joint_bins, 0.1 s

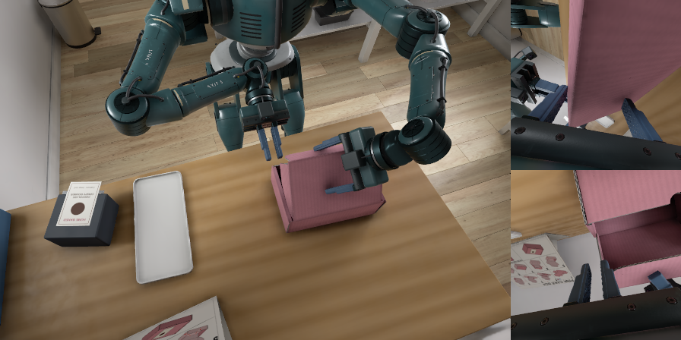R joints 79 35 -99 138 3 -106 99, 450 -107 142, 95 -6 -32, 6 100 0, 16. L joints 95 8 -92 45 132 -92 -46, 533 -15 164, -37 -49 -79, 91 -2 -41, 86. Torso joints 369. Base. Camera 796 -254 724, -48 14 -87, 29 96 -1

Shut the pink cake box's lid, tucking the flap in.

135 146 143 128 162 143 114 38 128 128 128 128 128 128 128 198 128 128 128 128
